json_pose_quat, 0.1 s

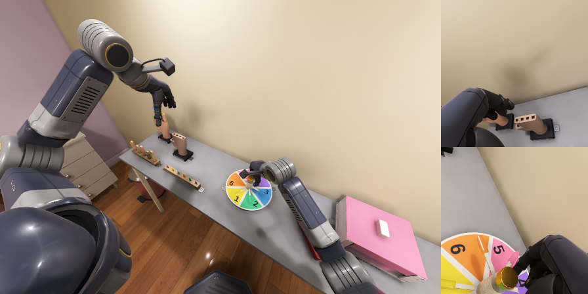R 525 -3 94, 0 0 -100, 91 42 0, 22, tips 15 23 124, 15 75 126, 7 44 74, -10 40 66, -22 39 59. L 486 338 395, 0 0 -100, -99 -16 0, 96, tips 15 12 123, 21 -106 124, 4 -106 125, -13 -107 122, -28 -104 102. Base. Camera 114 27 655, 70 22 -68, 30 -95 0
{"right": {"position": [0.525, -0.003, 0.094], "rotation": [0.002, -0.540, -0.841, 0.001], "gripper": 0.022, "thumb": [0.015, 0.023, 0.124], "index": [0.015, 0.075, 0.126], "middle": [0.007, 0.044, 0.074], "ring": [-0.010, 0.040, 0.066], "little": [-0.022, 0.039, 0.059]}, "left": {"position": [0.486, 0.338, 0.395], "rotation": [0.002, 0.763, -0.646, 0.001], "gripper": 0.096, "thumb": [0.015, 0.012, 0.123], "index": [0.021, -0.106, 0.124], "middle": [0.004, -0.106, 0.125], "ring": [-0.013, -0.107, 0.122], "little": [-0.028, -0.104, 0.102]}, "base": [0.000, 0.000, 0.000]}

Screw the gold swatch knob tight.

{"right": {"position": [0.516, -0.014, 0.093], "rotation": [0.002, -0.540, -0.841, 0.002], "gripper": 0.019, "index": [0.015, 0.068, 0.125], "little": [-0.021, 0.039, 0.059]}, "left": {"position": [0.485, 0.337, 0.395]}}
